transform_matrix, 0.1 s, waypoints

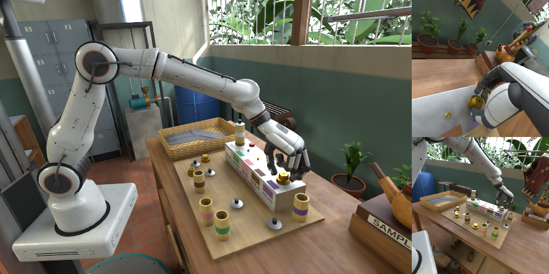R 746 59 133, -1 -1 -100, 88 -47 -1, 39, tips 21 36 176, 34 96 178, 9 97 178, -14 57 91, -31 56 83. Base. Camera 518 -566 568, -3 91 -42, 100 0 -7
matrix: 0.467 0.884 -0.014 0.746 0.884 -0.467 -0.013 0.059 -0.018 -0.006 -1.000 0.133; gripper: 0.039; thumb: 0.021 0.036 0.176; index: 0.034 0.096 0.178; middle: 0.009 0.097 0.178; ring: -0.014 0.057 0.091; little: -0.031 0.056 0.083
base: 0.000 0.000 0.000

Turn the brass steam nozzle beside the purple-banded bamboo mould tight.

matrix: 0.334 0.942 -0.004 0.747 0.942 -0.334 0.000 0.057 -0.002 -0.004 -1.000 0.133; middle: 0.008 0.097 0.178; ring: -0.014 0.057 0.093; little: -0.030 0.056 0.084
